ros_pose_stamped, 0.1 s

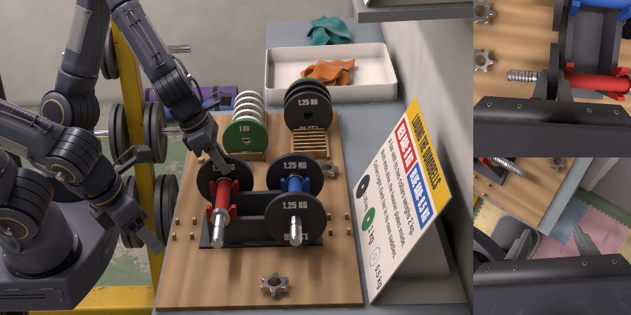R 328 -319 1072, 36 25 -90, 57 -82 0, 69. L 431 91 972, 44 0 -90, 1 -100 0, 13. Base. Camera 607 -1432 1853, -8 87 -49, 100 6 -7
right_pose: {position: {x: 0.3276, y: -0.3190, z: 1.0720}, orientation: {x: -0.930, y: -0.291, z: -0.214, w: 0.070}}
right_gripper: {position: 0.0685}
left_pose: {position: {x: 0.4312, y: 0.0908, z: 0.9715}, orientation: {x: -0.975, y: -0.003, z: -0.223, w: 0.002}}
left_gripper: {position: 0.0129}
base: {forward: 0.0000, left: 0.0000, turn_left: 0.000}

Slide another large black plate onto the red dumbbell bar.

right_pose: {position: {x: 0.3275, y: -0.3189, z: 1.0720}, orientation: {x: -0.930, y: -0.291, z: -0.214, w: 0.070}}
left_pose: {position: {x: 0.4308, y: 0.0881, z: 0.9727}, orientation: {x: -0.975, y: -0.003, z: -0.223, w: 0.002}}
left_gripper: {position: 0.0279}
base: {forward: -0.0001, left: 0.0000, turn_left: 0.000}
